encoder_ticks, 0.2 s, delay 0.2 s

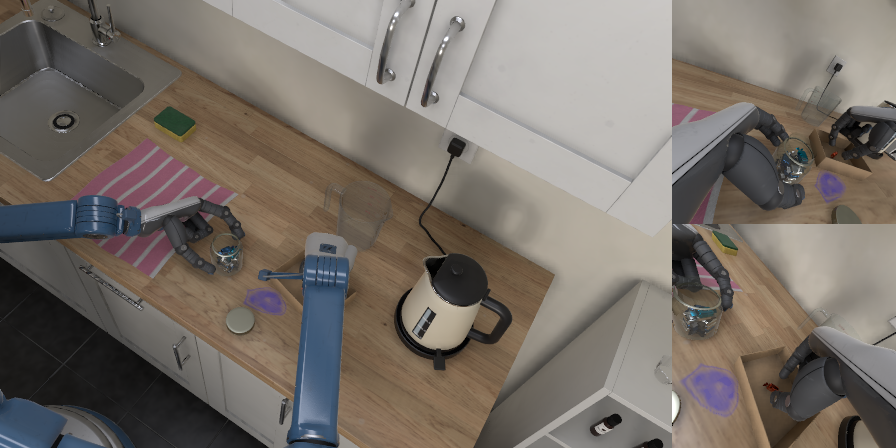R joints 33 67 -38 106 67 -55 5, 707 -428 46, -1 0 -100, 91 41 -1, 14, tips 22 42 177, 22 91 178, 9 64 99, -14 57 89, -31 57 79. L joints 26 16 -55 109 10 -46 93, 650 -215 51, 6 -86 -51, -100 -8 1, 87, tips 22 -12 176, 33 -119 178, 9 -121 178, -14 -59 85, -32 -58 77. Torso joints 461. Camera 118 -697 1232, 52 22 -83, 53 -84 12
2420,2808,1613,3252,2810,1417,2110,14,22,42,177,22,91,178,9,64,99,-14,57,89,-31,57,79,2344,2234,1427,3290,2165,1522,3110,87,22,-12,176,33,-119,178,9,-121,178,-14,-59,85,-32,-58,77,461

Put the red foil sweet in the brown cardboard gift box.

2477,2825,1637,3279,2854,1343,2120,15,22,41,177,22,92,178,9,64,103,-14,58,93,-31,57,83,2351,2321,1450,3366,2229,1513,3109,95,22,-8,176,33,-124,178,9,-125,178,-14,-57,93,-30,-57,82,462
